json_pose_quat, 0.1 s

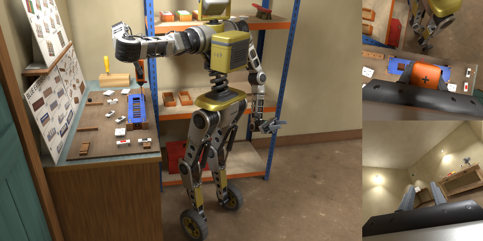R -292 -201 781, -84 22 49, 12 97 -22, 40. L 221 317 1079, -22 -31 -93, -80 60 -1, 42. Base. Camera -864 1091 1504, 64 -61 -47, -70 -72 -1
{"right": {"position": [-0.292, -0.201, 0.781], "rotation": [0.864, -0.128, -0.488, 0.003], "gripper": 0.040}, "left": {"position": [0.221, 0.317, 1.079], "rotation": [0.170, 0.435, -0.880, 0.090], "gripper": 0.042}, "base": [0.000, 0.000, 0.000]}

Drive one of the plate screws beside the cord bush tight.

{"right": {"position": [-0.292, -0.202, 0.780]}, "left": {"position": [0.175, 0.349, 1.081], "rotation": [0.173, 0.428, -0.883, 0.085], "gripper": 0.032}}
